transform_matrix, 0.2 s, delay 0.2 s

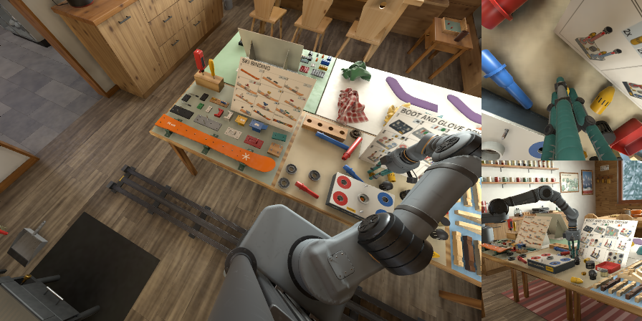R 646 -176 16, 0 0 -100, 100 1 0, 25. Base. Camera -10 205 828, 35 25 -90, 58 -81 0
matrix: -0.008 1.000 0.000 0.646 1.000 0.008 0.000 -0.176 0.000 0.000 -1.000 0.016; gripper: 0.025
base: 0.000 0.000 0.000

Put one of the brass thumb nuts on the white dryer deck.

matrix: -0.030 1.000 0.001 0.637 1.000 0.030 0.000 -0.173 0.000 0.001 -1.000 0.046; gripper: 0.010
